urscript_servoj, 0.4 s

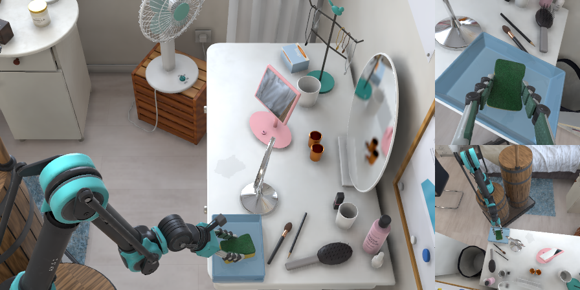R joints -74 27 165 -11 49 16, 414 500 37, 32 59 -74, 88 -48 0, 53. Camera 866 -72 1541, -40 43 -81, 72 70 2
servoj([-1.2830, 0.4685, 2.8777, -0.1953, 0.8468, 0.2792])
rq_move(138)

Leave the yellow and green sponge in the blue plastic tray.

servoj([-1.2833, 0.4705, 2.8761, -0.1943, 0.8514, 0.2787])
rq_move(89)
